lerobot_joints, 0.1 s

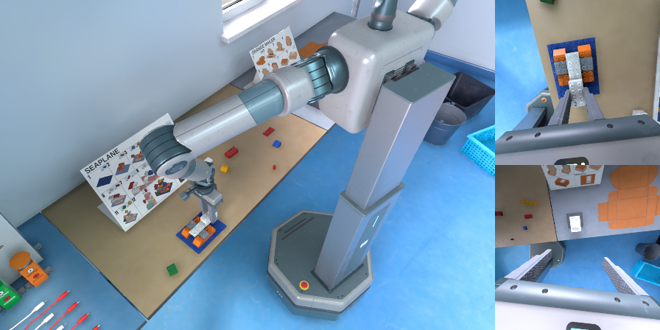R joints -4 124 8 123 121 -75 33, 414 -438 550, 0 0 -100, 0 -100 0, 128. L joints 52 88 -118 118 -138 38 -21, 219 525 61, 0 0 -100, 97 24 0, 30. Torso joints 887. Base. Camera -468 846 1168, 54 -40 -74, -59 -80 0
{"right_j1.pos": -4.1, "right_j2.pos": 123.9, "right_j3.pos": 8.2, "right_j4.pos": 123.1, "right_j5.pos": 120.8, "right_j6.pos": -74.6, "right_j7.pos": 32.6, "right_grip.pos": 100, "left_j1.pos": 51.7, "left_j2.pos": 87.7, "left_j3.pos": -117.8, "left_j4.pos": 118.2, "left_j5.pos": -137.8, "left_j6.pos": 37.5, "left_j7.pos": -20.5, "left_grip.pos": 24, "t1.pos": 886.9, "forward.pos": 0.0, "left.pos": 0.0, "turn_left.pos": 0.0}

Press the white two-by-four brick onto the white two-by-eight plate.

{"right_j1.pos": -4.0, "right_j2.pos": 123.9, "right_j3.pos": 8.1, "right_j4.pos": 123.1, "right_j5.pos": 120.8, "right_j6.pos": -74.6, "right_j7.pos": 32.6, "right_grip.pos": 100, "left_j1.pos": 51.3, "left_j2.pos": 87.5, "left_j3.pos": -117.8, "left_j4.pos": 118.2, "left_j5.pos": -139.1, "left_j6.pos": 37.3, "left_j7.pos": -19.0, "left_grip.pos": 0, "t1.pos": 886.9, "forward.pos": 0.0, "left.pos": -0.1, "turn_left.pos": 0.0}
